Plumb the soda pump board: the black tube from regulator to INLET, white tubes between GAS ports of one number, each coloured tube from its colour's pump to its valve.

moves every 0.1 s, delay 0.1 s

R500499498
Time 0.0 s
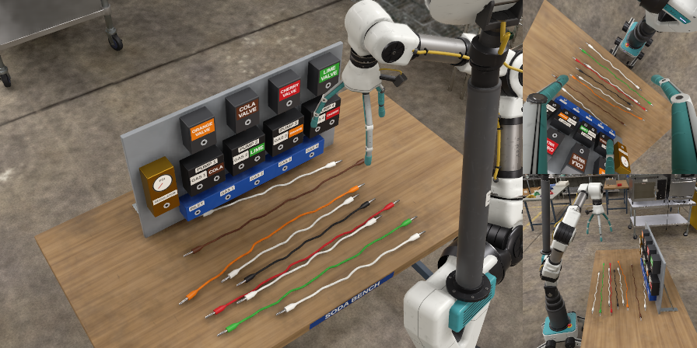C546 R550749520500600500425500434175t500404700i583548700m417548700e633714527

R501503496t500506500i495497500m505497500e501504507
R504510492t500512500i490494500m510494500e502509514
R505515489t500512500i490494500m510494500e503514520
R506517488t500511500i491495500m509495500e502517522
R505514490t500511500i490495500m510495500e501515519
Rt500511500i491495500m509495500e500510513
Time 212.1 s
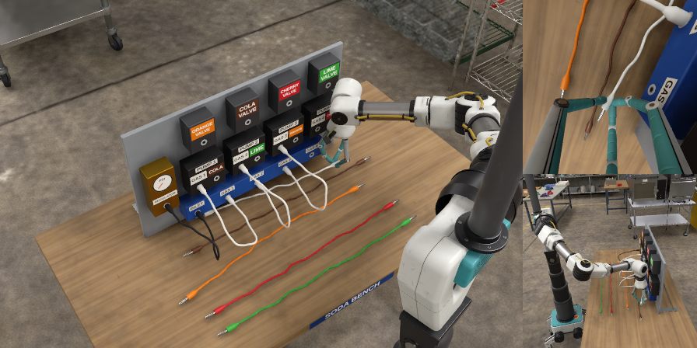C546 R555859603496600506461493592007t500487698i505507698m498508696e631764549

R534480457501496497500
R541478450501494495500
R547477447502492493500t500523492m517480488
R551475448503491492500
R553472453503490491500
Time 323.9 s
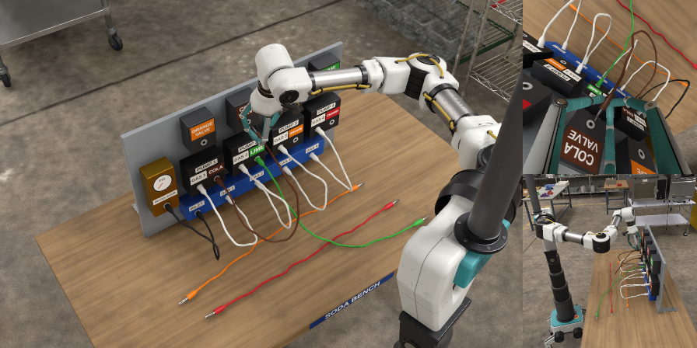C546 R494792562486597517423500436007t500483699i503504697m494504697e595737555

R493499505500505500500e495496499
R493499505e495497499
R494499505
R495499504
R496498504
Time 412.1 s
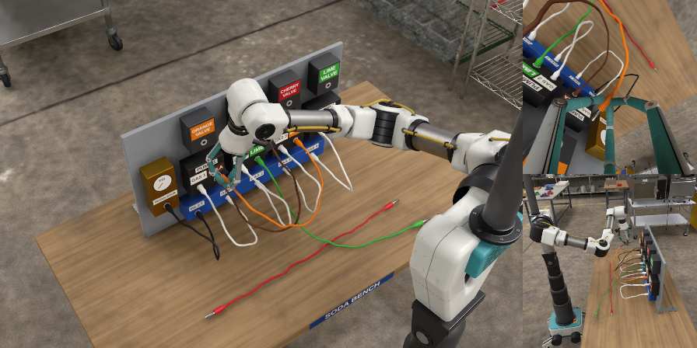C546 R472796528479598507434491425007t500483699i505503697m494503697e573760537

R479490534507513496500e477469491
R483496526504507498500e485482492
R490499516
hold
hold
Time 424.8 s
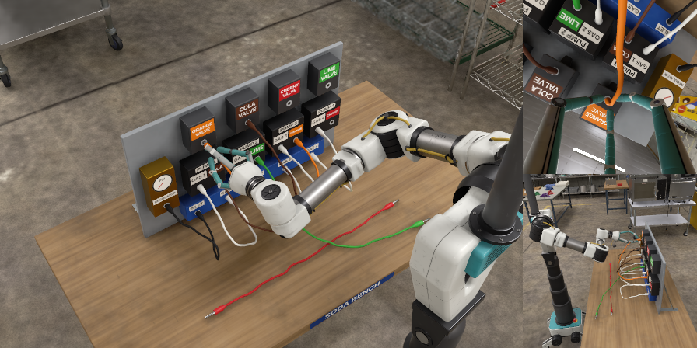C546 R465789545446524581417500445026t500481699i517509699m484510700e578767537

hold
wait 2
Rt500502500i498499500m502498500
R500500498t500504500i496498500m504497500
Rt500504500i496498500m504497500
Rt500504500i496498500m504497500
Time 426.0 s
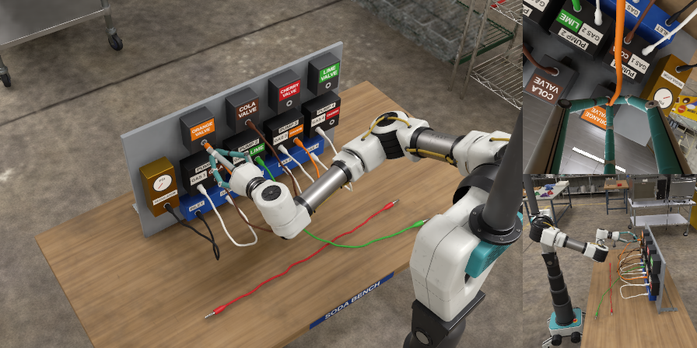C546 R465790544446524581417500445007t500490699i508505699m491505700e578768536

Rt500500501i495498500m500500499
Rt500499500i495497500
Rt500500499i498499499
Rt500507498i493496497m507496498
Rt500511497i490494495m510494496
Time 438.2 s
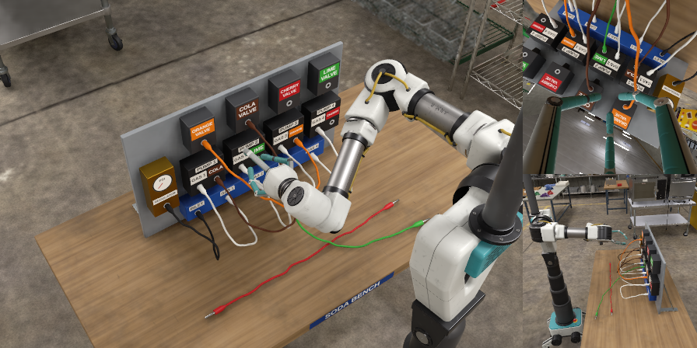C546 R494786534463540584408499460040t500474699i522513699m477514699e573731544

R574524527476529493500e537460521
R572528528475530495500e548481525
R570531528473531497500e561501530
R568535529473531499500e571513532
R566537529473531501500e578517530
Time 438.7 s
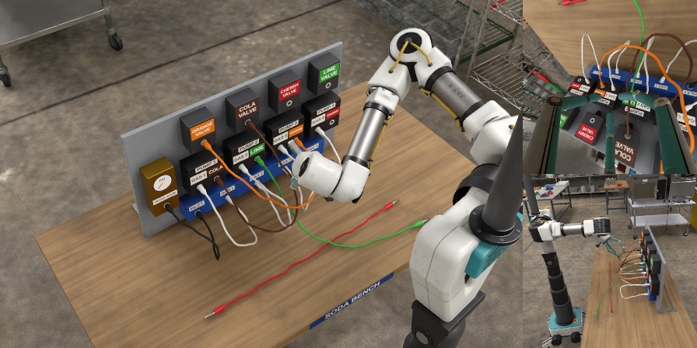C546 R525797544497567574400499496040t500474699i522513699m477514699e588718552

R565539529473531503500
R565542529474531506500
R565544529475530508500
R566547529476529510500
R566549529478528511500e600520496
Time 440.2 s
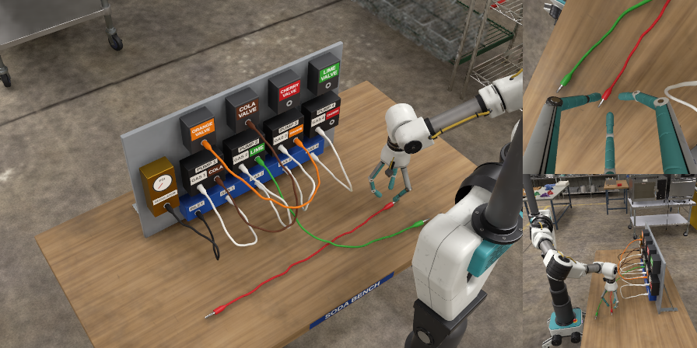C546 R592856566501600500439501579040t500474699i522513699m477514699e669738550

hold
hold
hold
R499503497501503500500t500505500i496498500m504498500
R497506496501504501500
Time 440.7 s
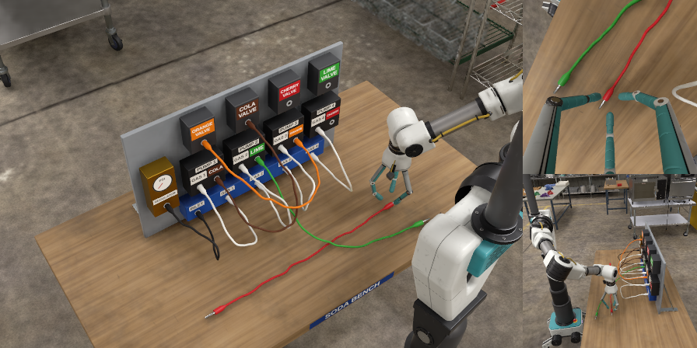C546 R593859567501600500439500579039t500474699i522513699m477513699e669739550

R497510496500504501500t500505500i496498500m504497500
R498511497t500503499i496498499m504498499
R499513498t500512496i485491495m515491495
R499515498t500502499i497498499m503498499
R500515498t500496502i504502502m496502502
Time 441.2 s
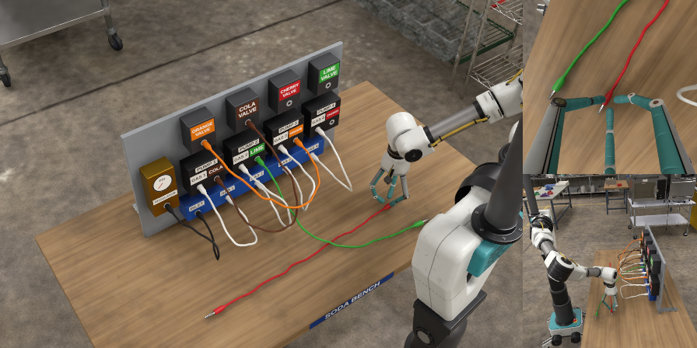C546 R592864566500600500442500582011t500487697i510506697m490506696e668741550

R500513499
R500508499
hold
hold
hold
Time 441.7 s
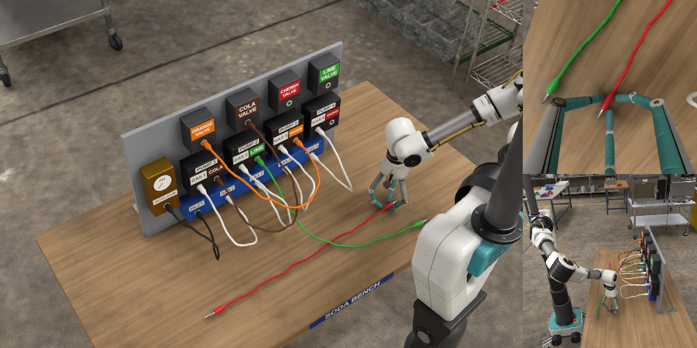C546 R592868566500600500442500582027t500480700i517510700m483510699e666743551

Rt500505500i496497500m504498500
hold
Rt500506500i495497500m504497500
Rt500501500i495498500m500499500
Rt500502499i498499499m502498499
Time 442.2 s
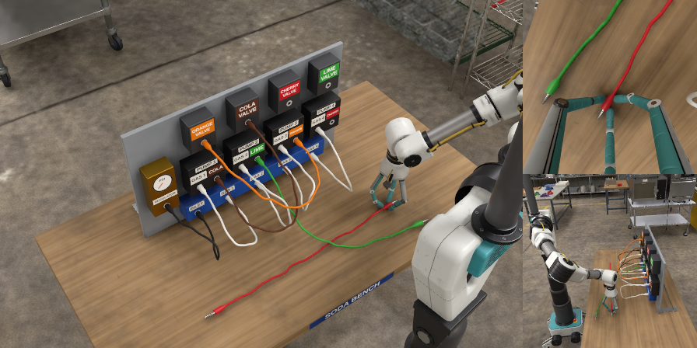C546 R592868566500600500442500582019t500484700i513507700m486509700e666743551

Rt500511496i488493495m513492495
Rt500521492i477487489m524486489
Rt500526489i472482485m527483486
R499494499t500527489i480481488m517484491
R498485500i481480489m514484492
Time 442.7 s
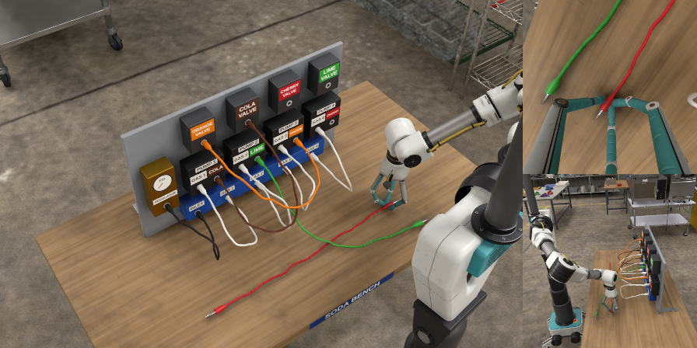C546 R592868566500600500442500582008t500485699i504507697m496507696e666743551

R495473504501499500500t500525491i482479489m514483493e502487501
R490462509501496499500i483478489m514482492e501484502
R483456514502488499500
R479456518502478497500t500526490i484477489m513482492
R477459519503469497500
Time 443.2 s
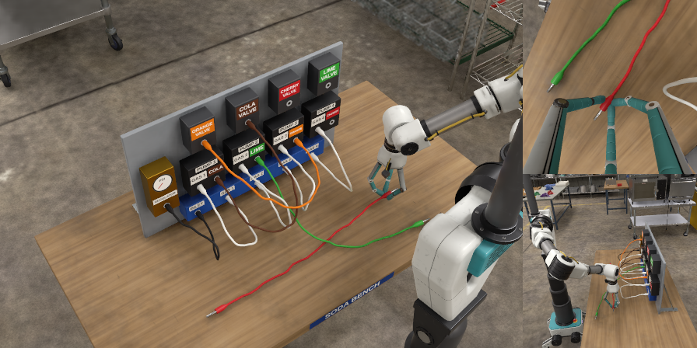C546 R589857569500600501437499578007t500484699i505506697m496505696e666739551

R477465519504464496500i484477489m511483492
R478469518505461496500
R479472518505460497500t500527489i485477490m510483493e486489506
R480474517505460498500
R481476516505461498500i487477490m509484494
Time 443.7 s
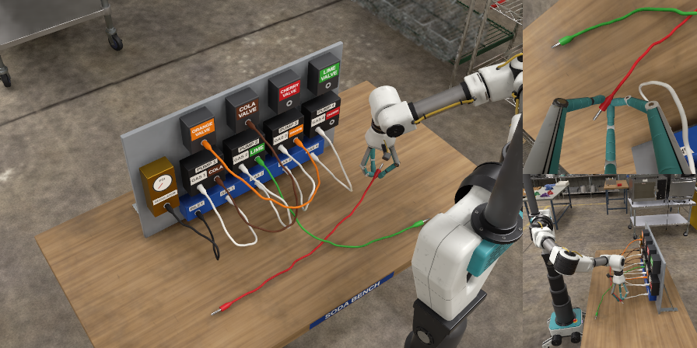C546 R580844578503600508408500538007t500483699i505505697m496504696e661735554

R481477516506461499500
R481478517506461500500
R480479518506460500500i488476490m508484494
R480479520506460501500e498492501
R478481523506461501500e495490502
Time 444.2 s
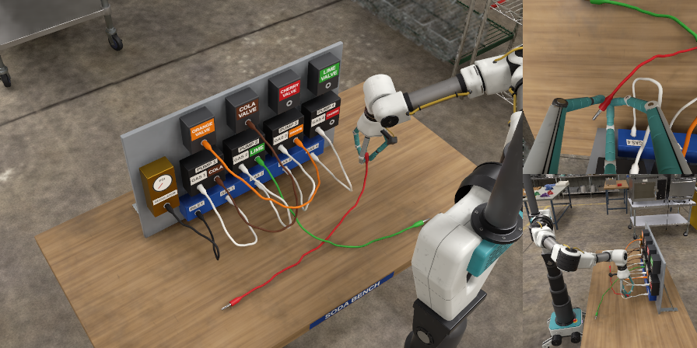C546 R573836586498599515401500486007t500483699i505504697m495504697e658731555

R477484526505462502500t500529488i489476490m507484494
R476488528504465502500
R476493530504471502500
R477497529503479502500i490477491m506483495
R481501525
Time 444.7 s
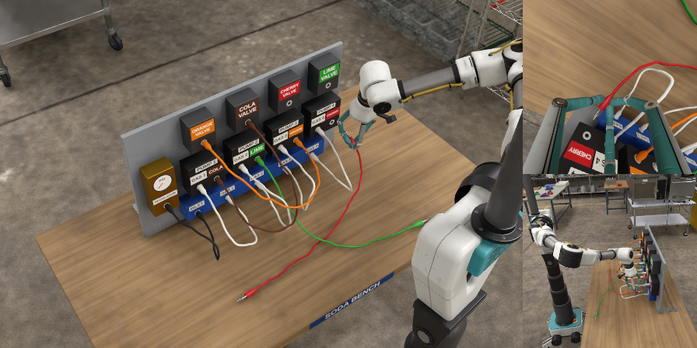C546 R563831597488598517418500442007t500482699i505504697m494503697e655728556

R486502518
R492501510501498500500
hold
hold
hold
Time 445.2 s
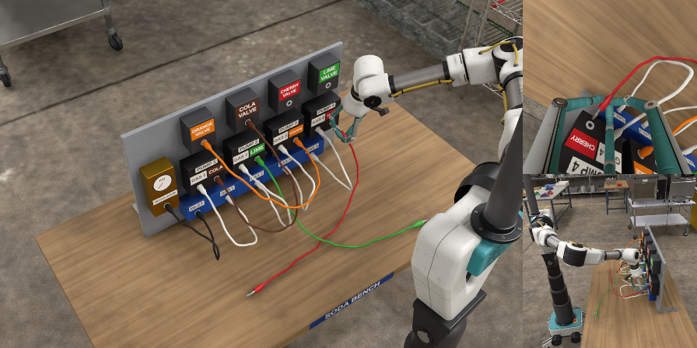C546 R559832604486597518423500436008t500482699i505504697m494503697e649729558

Rt500530488i490478492
hold
R499497499499498499500
R496495501497496497500
R494493503497495497500
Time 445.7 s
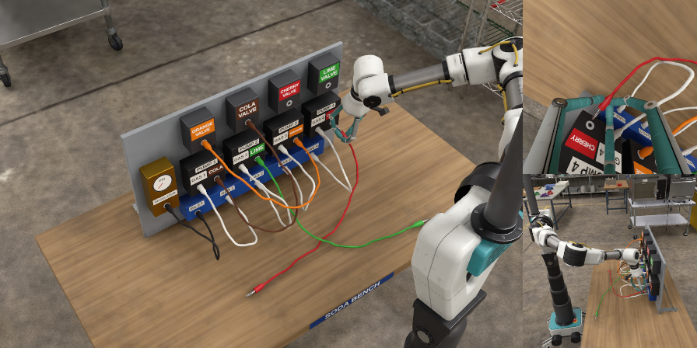C546 R559832604486598517423500436008t500482699i505504697m494503697e649729558

R493494504
R494496505
R495497505
R496498505
R496498504t500531487i491478491m506483494
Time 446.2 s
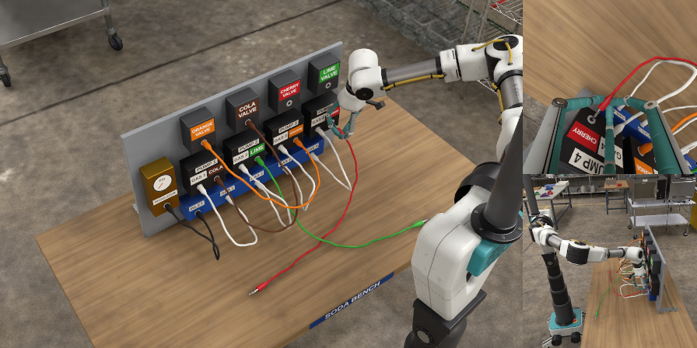C546 R556831606488598514426500433008t500482699i505504697m494503697e645728559

R498497502
R499495500501500501500
R499493499502500502500
R500492499
R500491499503500503500
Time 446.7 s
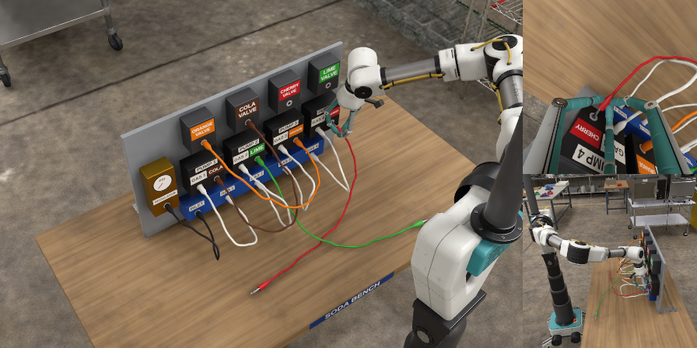C546 R556830607487598515426500433008t500482699i504504697m493503697e644728559

R499491500
R499492499503499502500
R499493499i492479493
hold
hold
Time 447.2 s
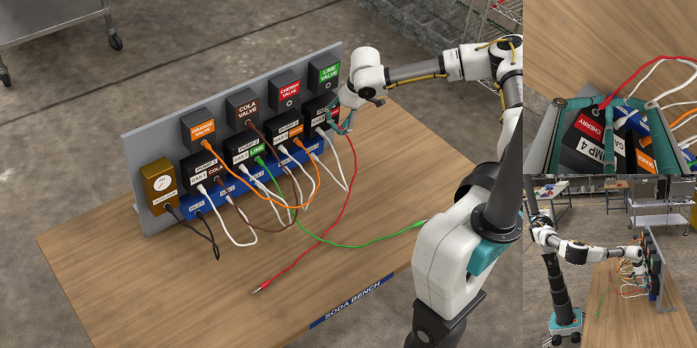C546 R555828608484597518426500432007t500482699i504504697m493502697e647728558

hold
R499499499t500549473i479471483m521476486
R499500500t500554469i473467478m527473481
R498500502t500547475i473466477m528472481e495498501
R497500503i474464477
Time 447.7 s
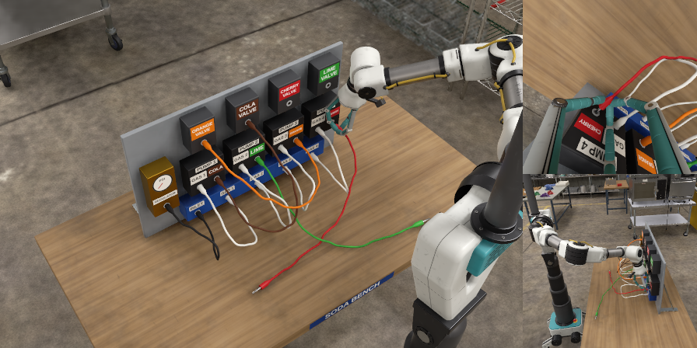C546 R555828608484597518426500432006t500484698i503505697m494503697e647728558

R495498505m527472481
R494498507
R493497508i474464477m525472482
R494498508
hold
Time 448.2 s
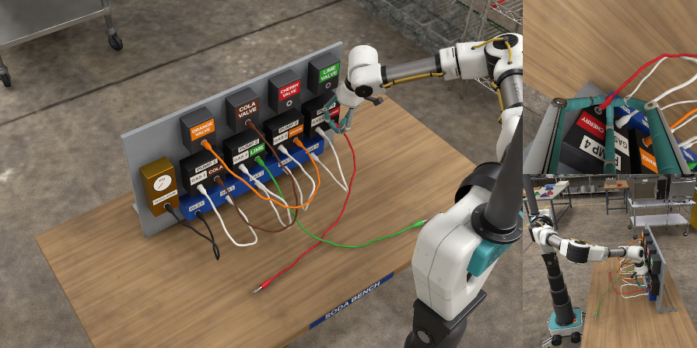C546 R554828610485597517426500432006t500484698i504505697m495503697e644727559

R496498505501500501500t500547475i474464478m524471482
hold
R496498504
Ri474465478m522470483
hold
Rt500537483i476477484m520483488
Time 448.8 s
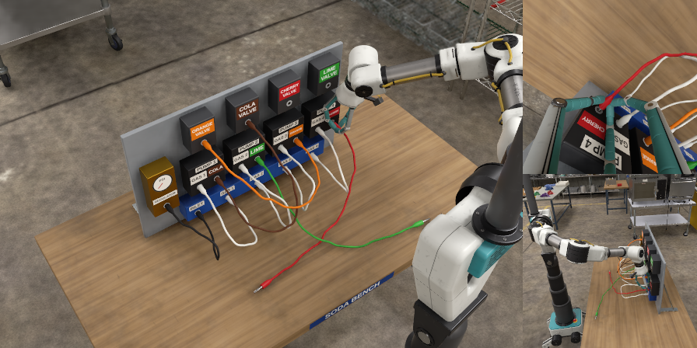C546 R554828610484597518426500432006t500484698i504505697m495503697e644728559

R498498502t500513496i493490496m506492497
R500499499t500499500i500499500m499500500
R502500497503501503500t500498500i501499500
R504500495507502506500t500498500i501500500m498500500
R506502493512503511500
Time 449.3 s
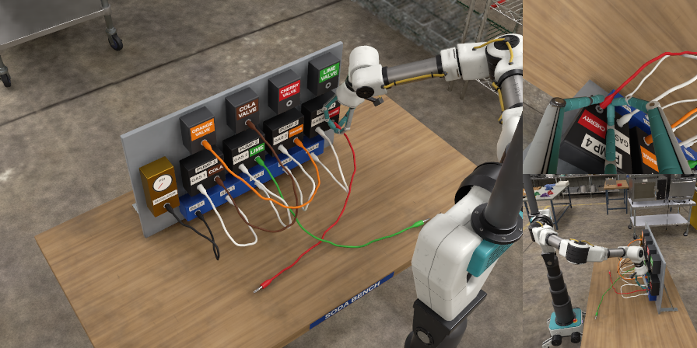C546 R554828611482596520426501433011t500481699i506507698m495505697e645728559

R508502491516503514500i499499499
R508502490518503517500i500498499m499499500
R508502489519503518500t500502500
R507503489520503518500t500503500i500497500m500497499
R507503489520503518500t500504500i500497500
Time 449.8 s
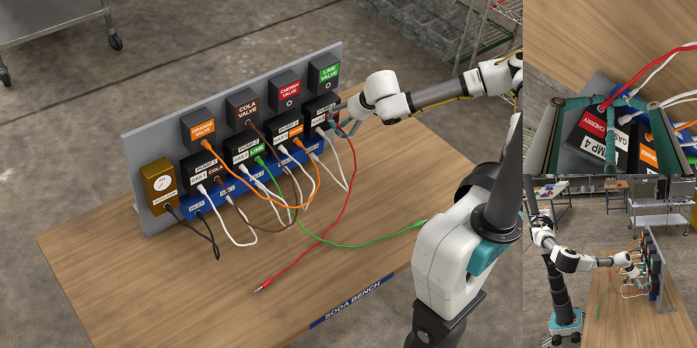C546 R555828610467585542423501436013t500482698i506507697m492506698e660733554

R507504489520503518500
R507504489520503518500m502496499
R508505489521503518500t500502499
R508506490522503518500t500502499i500497499m504496498
R507507491523503518500i499498499e504527492
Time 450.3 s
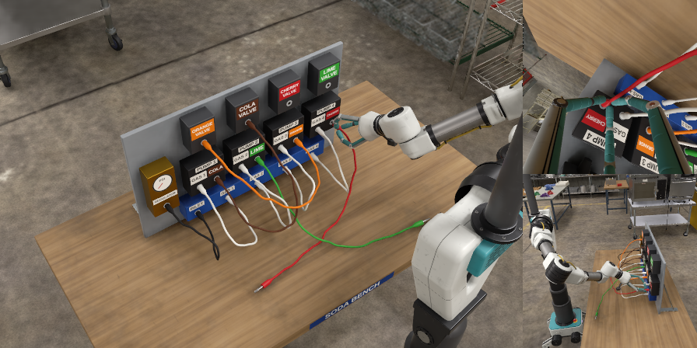C546 R557828608453560564420501441010t500485698i507506697m491505697e670743549

R507507491523503518500t500500501
R505507491521503516500t500499500m504498498
R504506492518503514500m504498499
R502504494513502510500
Rm503499499
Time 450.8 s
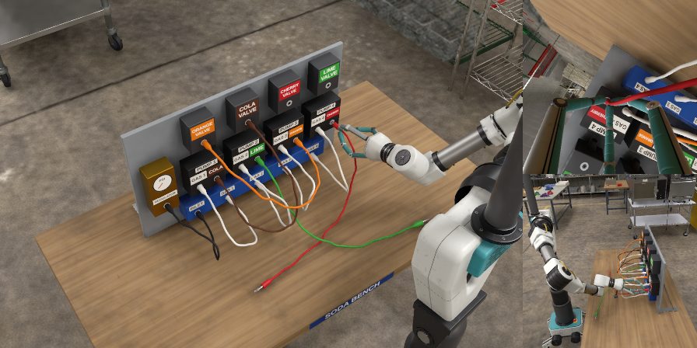C546 R558829607447529580417501445009t500485698i506506697m493503697e669754546

hold
R501499497m504500499
hold
hold
R500498499t500499501i503499502m499502502
Rt500501502i501498503m500501503
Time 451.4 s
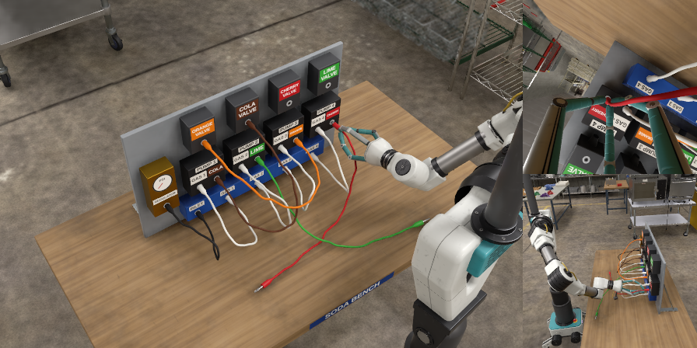C546 R558829606447524581416500445009t500485698i507506697m493504697e668757546

R499498500i500498502m500500502
Rt500504501i496498501m502498501
R498498501t500505500i495497500m499500500
R498499501t500506499i494497499
Rt500506500i493497499
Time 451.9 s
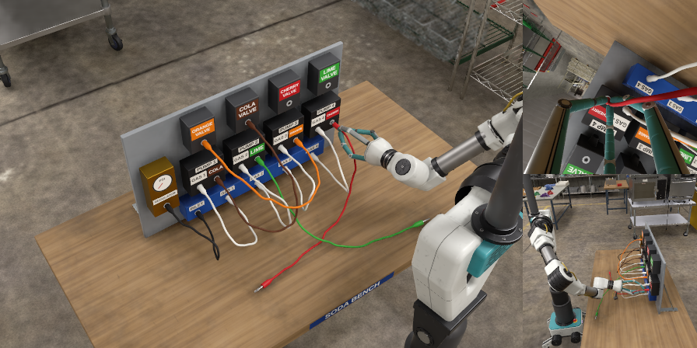C546 R558829606447524581417500445005t500489700i506503701m492505699e668757546

Rt500505500i498499499
Rt500506498i491495496m508495497
Rt500512495i482489492m517490494
Rt500517492i476485488m523486490
hold
R499498501t500519492i474485487m523486489
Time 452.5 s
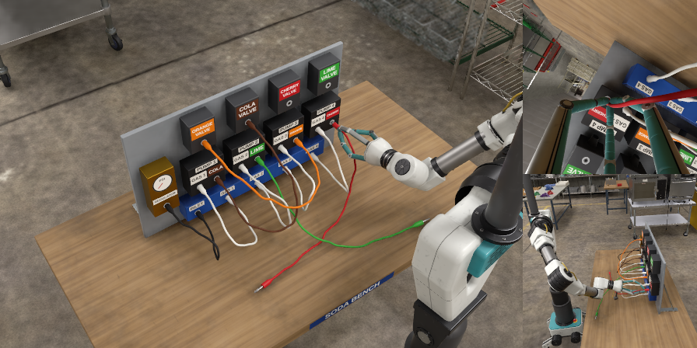C546 R558829607447524581417500445003t500492700i505503700m493505699e668757546

R499498501t500525489i467481482m529482484
R498497502m530482484
R496497505
R494497509t500525489m530482484
R491498513i466481481
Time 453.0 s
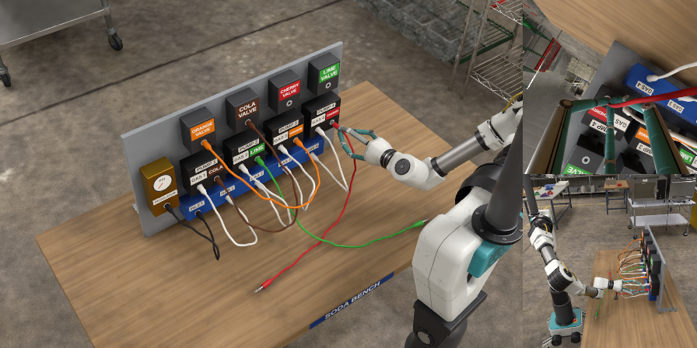C546 R558829607446524581417500445002t500492699i505503700m494505699e668757546

R489498516
R487498519
R488498518
R490498515
hold
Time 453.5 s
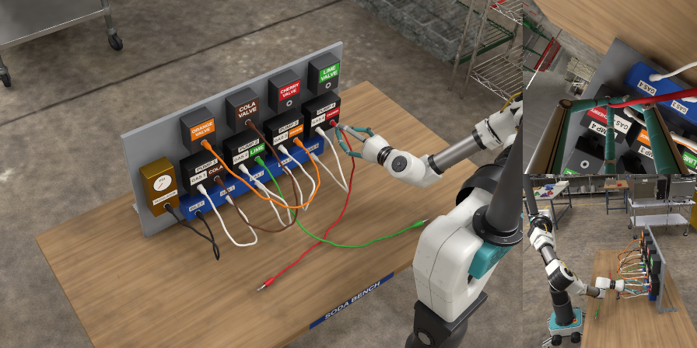C546 R556829609446524581417500445002t500492699i505503700m494505698e666758546

R493498512
R496498508
R498499505
R499499502
R500499501
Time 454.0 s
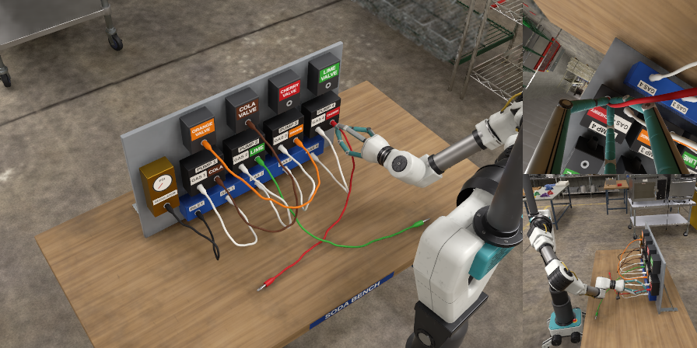C546 R556829609446524581417500445002t500491699i505503700m494505698e666758546

hold
R499498502
hold
hold
R498498503t500523490i469482483m527483486
Rt500510495i484491491m513491493
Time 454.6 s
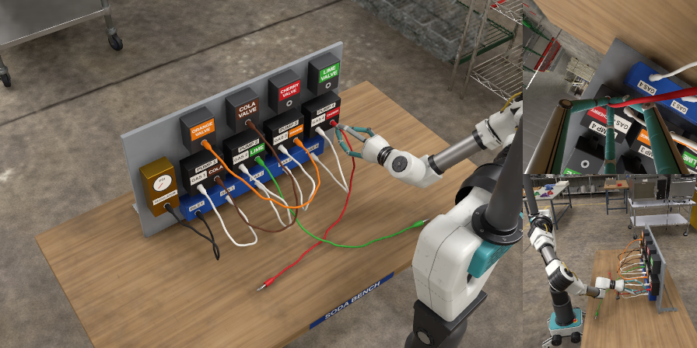C546 R556829609446524581417500445002t500491699i505503700m494505698e667758546

Rt500492499i506504498m493503499
R500498501t500483501i517510500m483509501
R505495494t500482502i520512501m481510503e505494500
R512493482t500490501i513508501m488506502e511491498
R521488469t500498500i504502500m497501500
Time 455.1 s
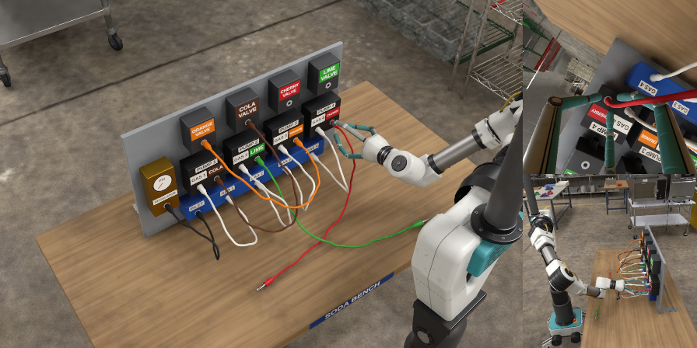C546 R557828609447524581417500445039t500474700i522513699m477513699e667757546

R528484459498503499500t500501500i499500500
R533480451493511496500m501500500
R536479449487519493500
R536487452481526491500
R535498459478529490500e493502503
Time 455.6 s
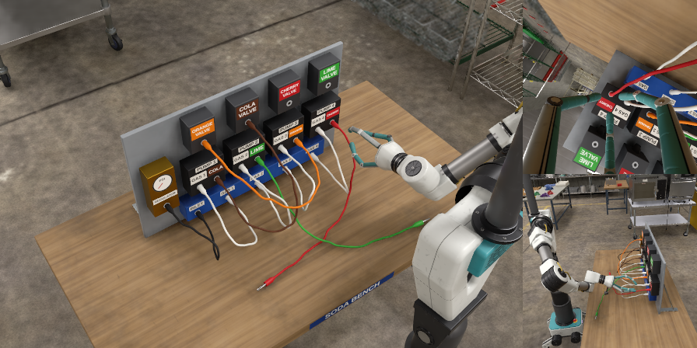C546 R568823593458533584410499455040t500474700i523514699m477513699e674753544

R532508465476531491500e484506507
R530513469475532493500
R527514472474532495500
R526514473474532497500
R524514474474532500500
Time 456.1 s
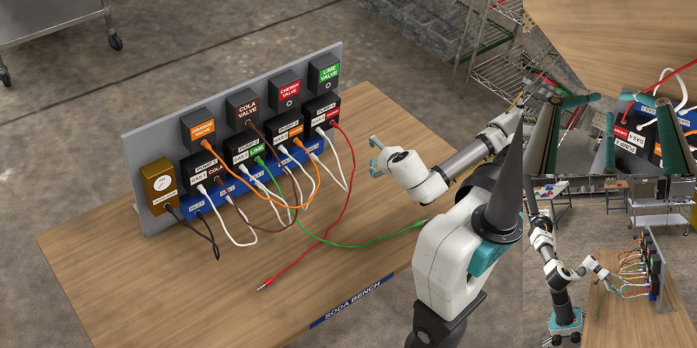C546 R583828580496563578400499496040t500474700i523514699m477513699e670755546

R524513475474532502500
R524514476474532504500
R525514476475532506500
R526515476476532509500
R528516475477532511500
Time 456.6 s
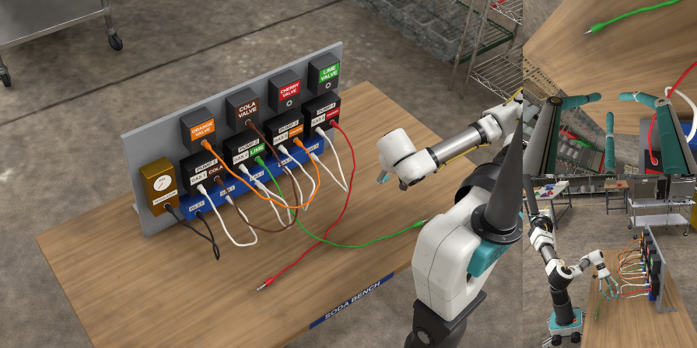C546 R594836569519586548408499538040t500474700i523514699m477513699e668755547

R529518474478532513500
R531520474479532515500
R532525473480531517500
R532529472482530518500
R530533474486525516500
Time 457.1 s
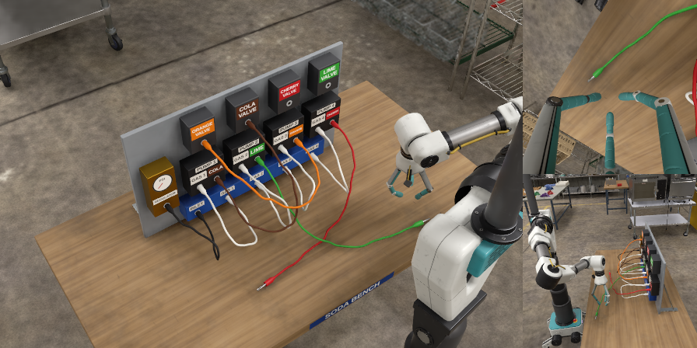C546 R605845557514598514432499574040t500474700i523514699m477513699e680746542

R525534477490521513500
R518533483494513509500
R511528489496507505500
R505518494
hold
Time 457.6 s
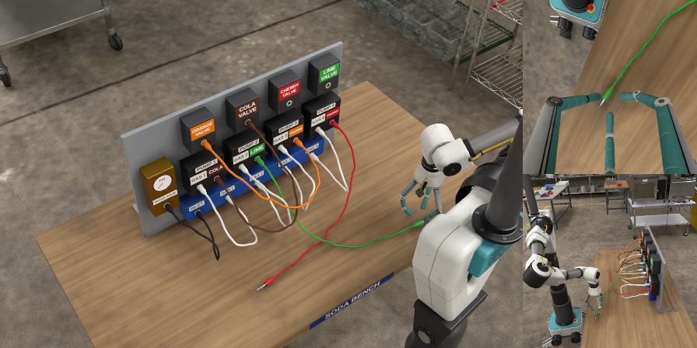C546 R612858548501600501451500587040t500474700i523514699m477513699e690740536

hold
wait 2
R500499498
R500499498500501500500t500503500i499499500m502498500
R498501498500503500500t500505500i497498500m504497500
R496503499501506500500t500505500i497498500
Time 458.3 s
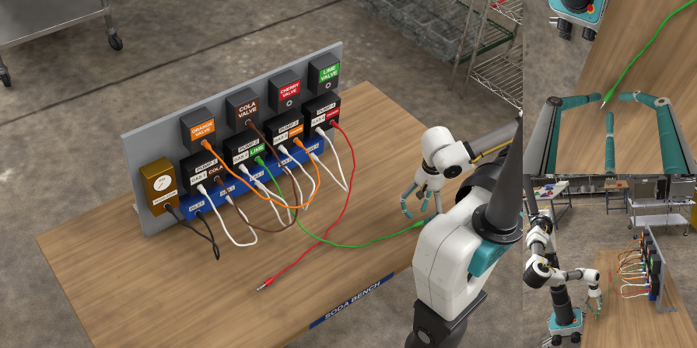C546 R612860548500600500451500587039t500475700i522513699m478513699e690740536

R496506499t500503500i497498500m504498500
R498509499t500502499m503499499
R499513499t500510497i489493497m512493496
R500515499t500501500i499499500m501499500
R500515499t500506499i492495498m508495498
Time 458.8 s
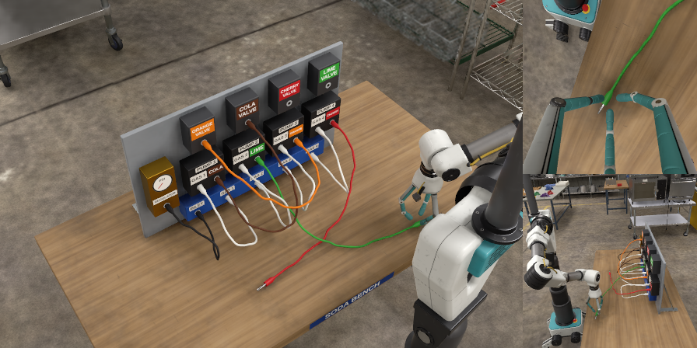C546 R612863548500600501456500590022t500483698i516509698m486508698e689743536

R500513499t500495502i504503502m494504502
R500508499
Rt500494501m493504502
Rt500498500
Ri501500500
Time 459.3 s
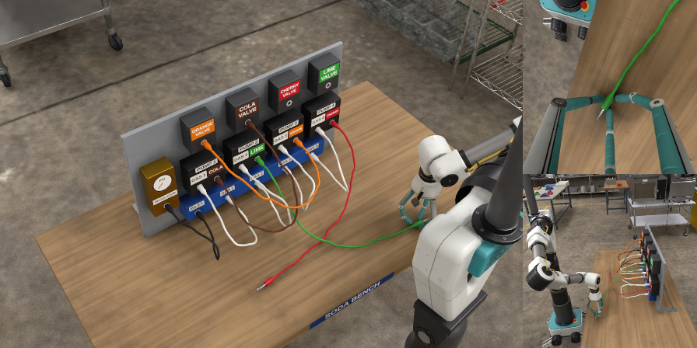C546 R612868548500600501456500590026t500480700i517510699m483510699e687745537

hold
hold
Rt500505500i496498500m504497500
hold
Rt500505500i496498500m504498500
Rt500499500i496497500m499500500
